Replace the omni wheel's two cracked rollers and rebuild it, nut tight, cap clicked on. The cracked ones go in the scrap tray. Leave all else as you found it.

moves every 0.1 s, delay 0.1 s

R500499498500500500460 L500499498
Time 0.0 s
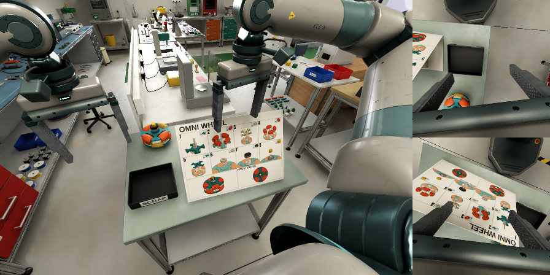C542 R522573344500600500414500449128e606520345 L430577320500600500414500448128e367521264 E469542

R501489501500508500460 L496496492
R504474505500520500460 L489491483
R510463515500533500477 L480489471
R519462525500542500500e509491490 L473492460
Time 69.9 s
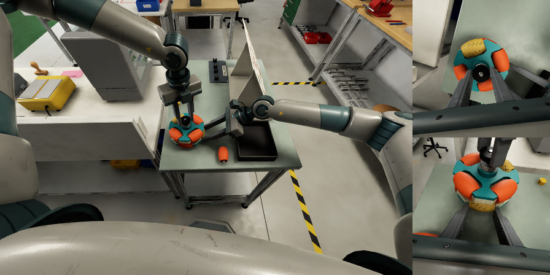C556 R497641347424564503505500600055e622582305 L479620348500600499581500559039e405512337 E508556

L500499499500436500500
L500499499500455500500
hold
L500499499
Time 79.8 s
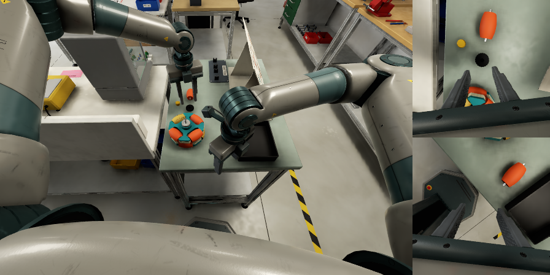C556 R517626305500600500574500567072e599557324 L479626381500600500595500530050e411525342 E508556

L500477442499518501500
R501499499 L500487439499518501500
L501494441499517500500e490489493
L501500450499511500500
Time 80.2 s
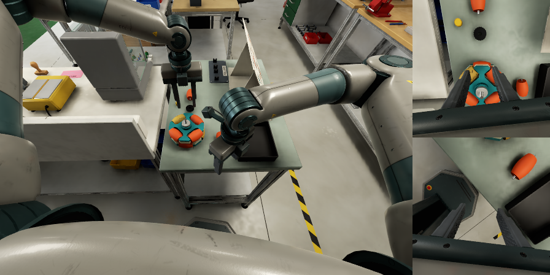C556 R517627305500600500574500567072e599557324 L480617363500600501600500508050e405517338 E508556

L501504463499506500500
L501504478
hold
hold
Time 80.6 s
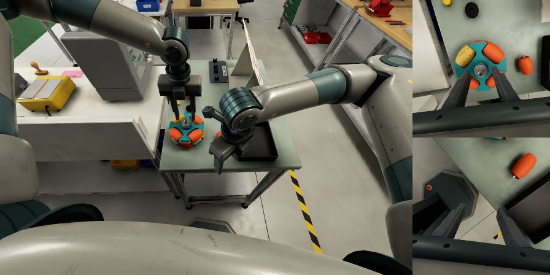C556 R517627305500600500574500567072e599557324 L480617349500600501600500498050e403515337 E508556

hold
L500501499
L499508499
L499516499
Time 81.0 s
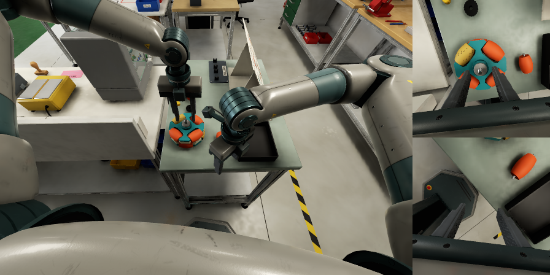C556 R517627305500600500574500567072e599557324 L480618348500600500600500498050e403515337 E508556

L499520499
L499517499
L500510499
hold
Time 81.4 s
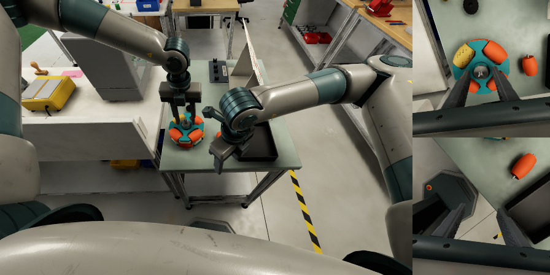C556 R517627305500600500574500567072e599557324 L479624348500600500600500498050e404519338 E508556

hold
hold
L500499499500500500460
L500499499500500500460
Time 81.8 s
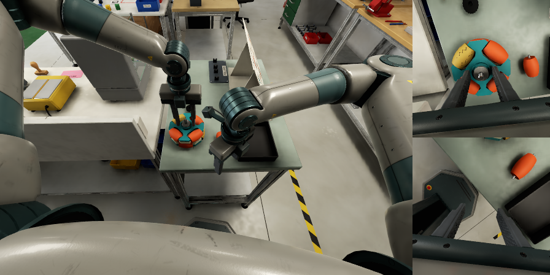C556 R517627305500600500574500567072e599557324 L479625348500600500600500498047e404520338 E508556

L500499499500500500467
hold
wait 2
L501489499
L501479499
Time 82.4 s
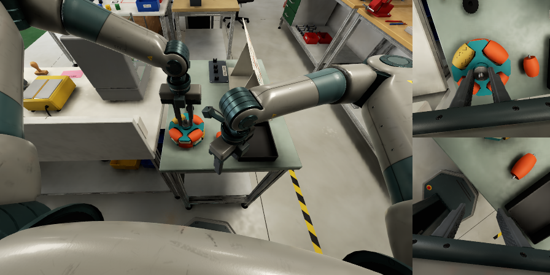C556 R517627305500600500574500567072e599557324 L479625348500600500600500498032e403520338 E508556

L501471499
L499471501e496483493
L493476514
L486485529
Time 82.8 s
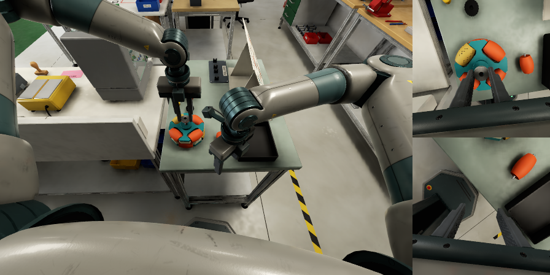C556 R517627305500600500574500567072e599557324 L479617348500600500600500498032e402516336 E508556

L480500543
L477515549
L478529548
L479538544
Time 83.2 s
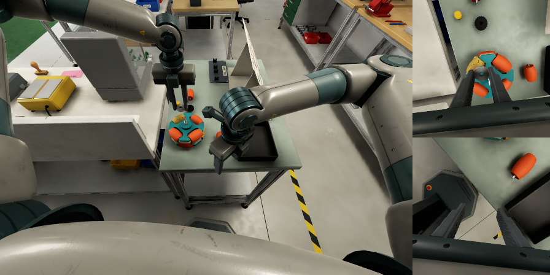C556 R517627305500600500574500567072e599557324 L472617364500600499600500498032e398520336 E508556

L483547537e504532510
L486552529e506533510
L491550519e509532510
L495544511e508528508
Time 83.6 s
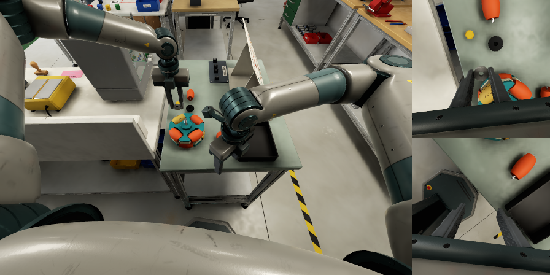C556 R517627305500600500574500567072e599557324 L466633376500600499600500498032e399531339 E508556

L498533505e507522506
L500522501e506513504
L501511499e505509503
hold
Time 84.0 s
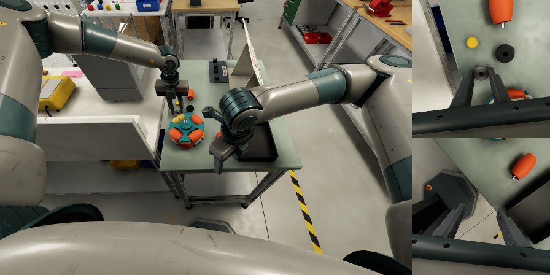C556 R517627305500600500574500567072e599557324 L465645378500600499600500498032e401536340 E508556

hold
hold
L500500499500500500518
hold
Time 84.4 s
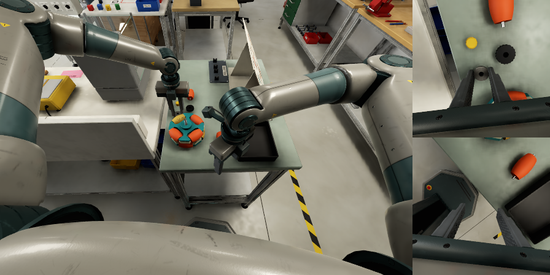C556 R517627305500600500574500567072e599557324 L465645379500600500600500498032e401536341 E508556

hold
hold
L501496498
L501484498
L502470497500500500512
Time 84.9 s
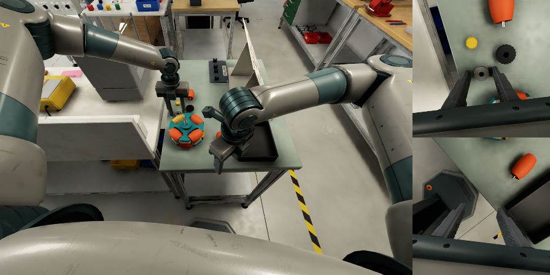C556 R517627305500600500574500567072e599557324 L465645378500600500600500498050e401537340 E508556

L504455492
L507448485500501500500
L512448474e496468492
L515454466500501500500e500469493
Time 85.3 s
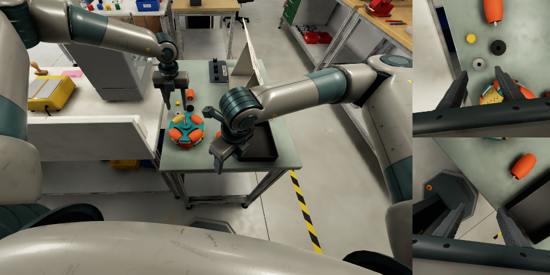C556 R517627305500600500574500567072e599557324 L467630375500600500600500497062e399529338 E508556

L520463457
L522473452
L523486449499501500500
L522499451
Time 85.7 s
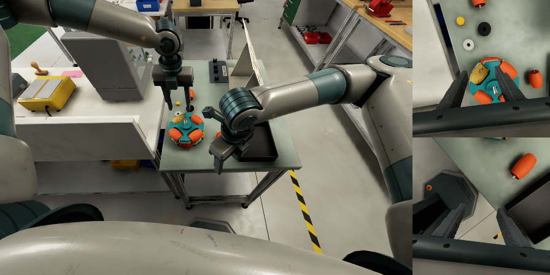C556 R517627305500600500574500567072e599557324 L474618359500600501600500496062e399518336 E508556

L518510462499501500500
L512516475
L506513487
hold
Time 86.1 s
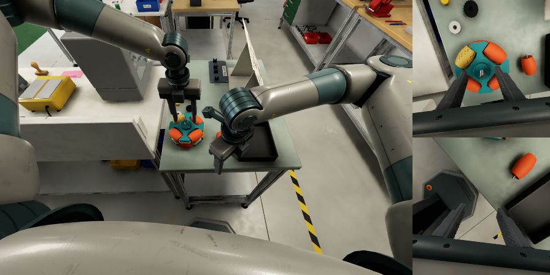C556 R517627305500600500574500567072e599557324 L479621349500600500600500495062e402518337 E508556

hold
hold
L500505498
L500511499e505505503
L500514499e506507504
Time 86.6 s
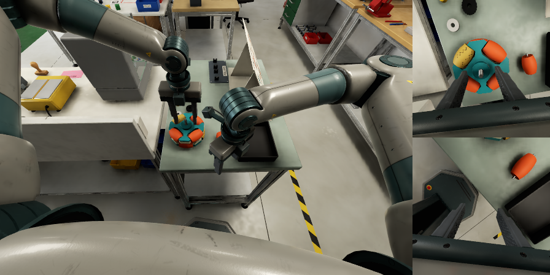C556 R517627305500600500574500567072e599557324 L479623348500600500600500495062e403520338 E508556

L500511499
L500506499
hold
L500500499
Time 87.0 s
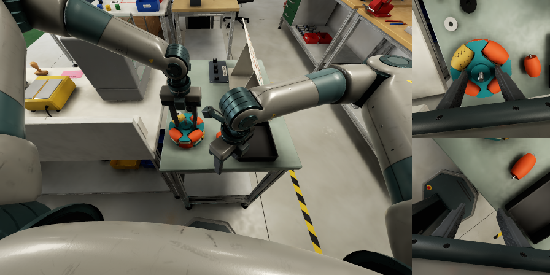C556 R517627305500600500574500567072e599557324 L479627348500600500600500495062e404521339 E508556

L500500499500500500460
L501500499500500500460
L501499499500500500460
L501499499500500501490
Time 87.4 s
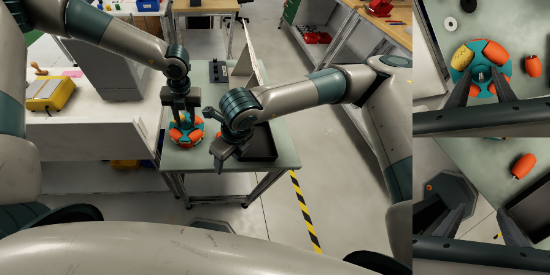C556 R517627305500600500574500567072e599557324 L479628348500600500600500495043e404522339 E508556

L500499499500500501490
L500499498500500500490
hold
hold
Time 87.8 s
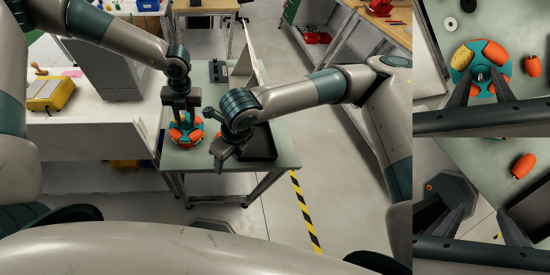C556 R517627305500600500574500567072e599557324 L479628348500600499600500495043e404521339 E508556

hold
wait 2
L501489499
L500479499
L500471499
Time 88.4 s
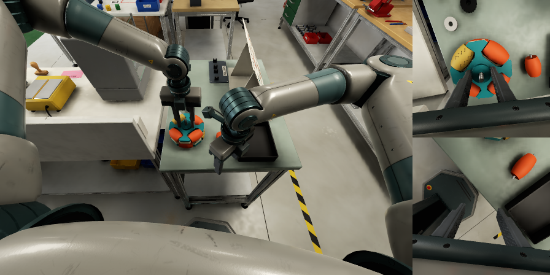C556 R517627305500600500574500567072e599557324 L479627348500600499600500495043e404521339 E508556

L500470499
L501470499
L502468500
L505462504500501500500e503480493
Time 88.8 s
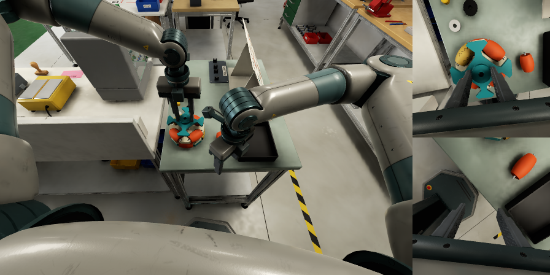C556 R517627305500600500574500567072e599557324 L479616348500600500600500495043e402515336 E508556

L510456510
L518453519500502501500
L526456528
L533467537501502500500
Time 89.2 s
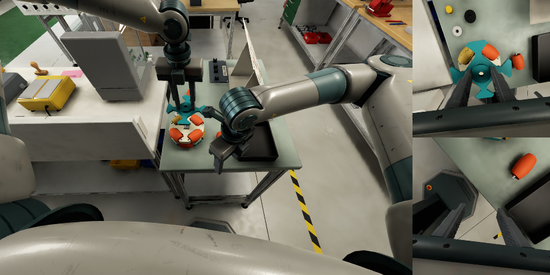C556 R517627305500600500574500567072e599557324 L483600353500600499600500494043e406507334 E508556

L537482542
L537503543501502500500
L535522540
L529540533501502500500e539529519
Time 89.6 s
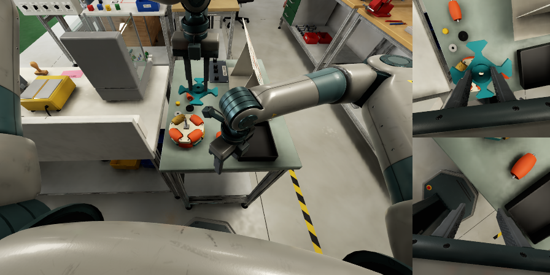C556 R517627305500600500574500567072e599557324 L494595366500600499600500492043e416507338 E508556

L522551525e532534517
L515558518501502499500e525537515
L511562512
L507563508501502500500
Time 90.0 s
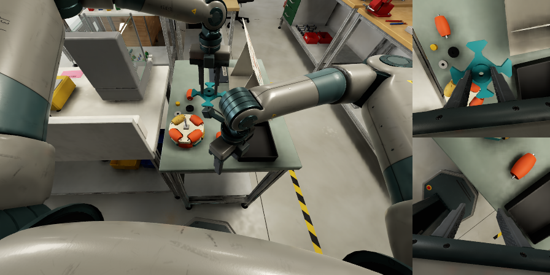C556 R517627305500600500574500567072e599557324 L503611376500600499599500490043e428518344 E508556

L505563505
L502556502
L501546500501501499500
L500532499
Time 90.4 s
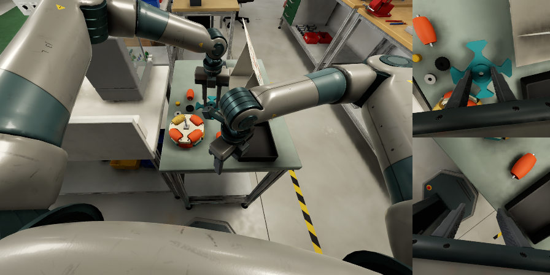C556 R517627305500600500574500567072e599557324 L505635379499600499599501488043e434534348 E508556

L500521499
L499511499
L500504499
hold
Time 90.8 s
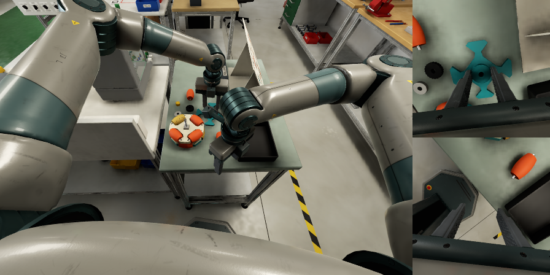C556 R517627305500600500574500567072e599557324 L505643379500600500599500488043e434538348 E508556

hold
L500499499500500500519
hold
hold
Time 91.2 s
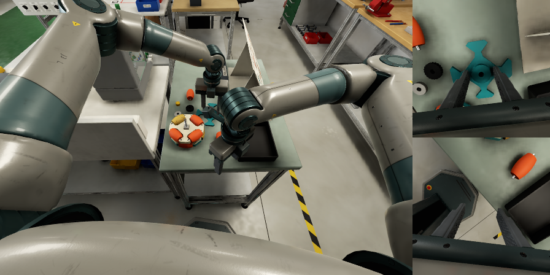C556 R517627305500600500574500567072e599557324 L505643379500600500599500488062e434538348 E508556

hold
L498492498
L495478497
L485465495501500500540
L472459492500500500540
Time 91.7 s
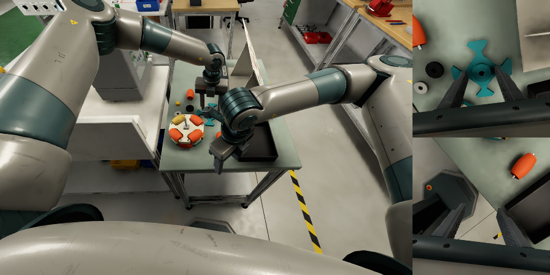C556 R517627305500600500574500567072e599557324 L504640379500600500599500488062e433537348 E508556

L458462489500500501540e460472490
L449468487500500500526e453475487
L444475486
L441481485499500500500
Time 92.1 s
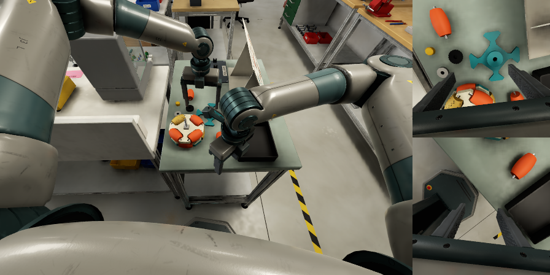C556 R517627305500600500574500567072e599557324 L492627376500600501599500488124e420526345 E508556

L440485485
L440489485
R495496504 L440491485
R486490514 L440493484e450497473
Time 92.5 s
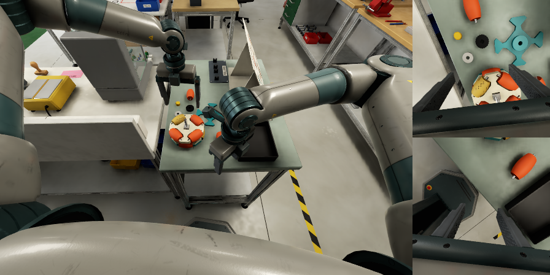C556 R517627305500600500574500567072e599557324 L471622371501600500599499487124e399522337 E508556

R475486527 L439494484
R465486539 L439496484
R459490545 L439498485e450514467
R456494548 L440501485e451519465
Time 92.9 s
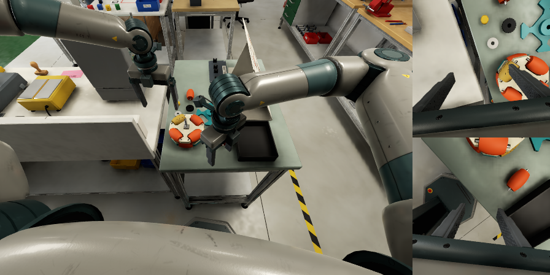C556 R508623316501600500574500567072e589554327 L447619365501600500599499487124e375523323 E508556

R456496549 L440503485e454520463
R457497549 L440505484
R457498549 L447508485
R457499549 L457511488
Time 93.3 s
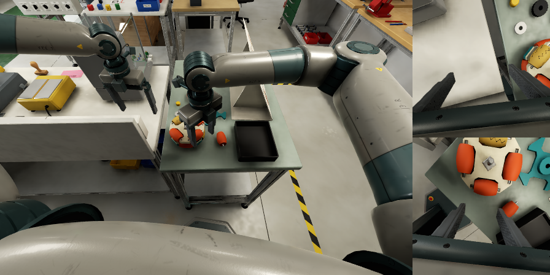C556 R493621333501600499574500567072e575553331 L426621360501600500599499487124e360530308 E508556

R457501549 L471511492
R458503549 L485507495
R462505543
R470506534
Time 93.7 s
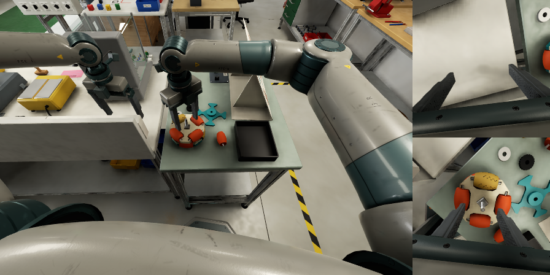C556 R479622348501600499574500567072e562553332 L416625358501600500599499488124e355533303 E508556

R481505522
hold
R498501503
L501499499
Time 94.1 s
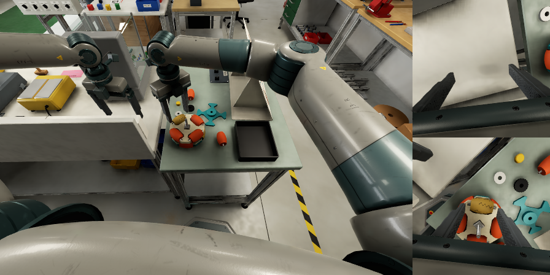C556 R471624358501600499574500567072e551554331 L416625358500600500599500487124e355533303 E508556

hold
hold
hold
hold
L502498499
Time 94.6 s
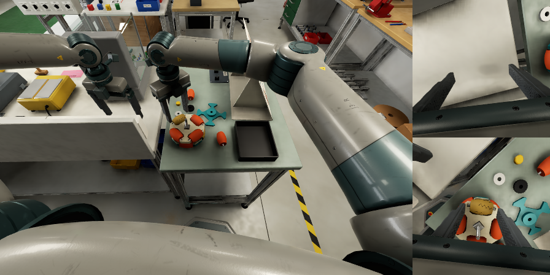C556 R470624358500600500574500567072e551554331 L416625358500600500599500487124e355533303 E508556

hold
hold
hold
hold
R502505499
